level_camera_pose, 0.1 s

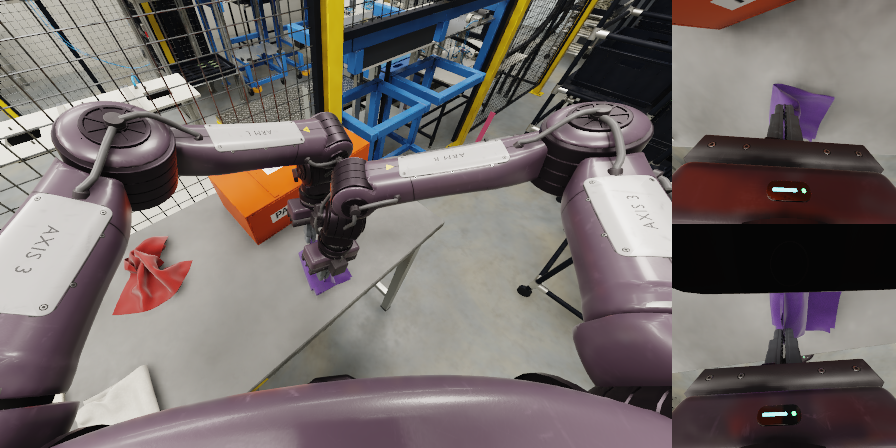R -31 552 266, -21 98 -3, 87 20 46, 3. L -67 540 365, -14 98 -16, 90 19 40, 3. Base. Head -6 53. Camera 622, 0 80 60, 100 0 0
R492638317479598497587520546003 L483635341486598484590519540003 B500500500 E500500

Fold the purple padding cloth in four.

R495641317478598496588521543000 L486637343485598484589520540000
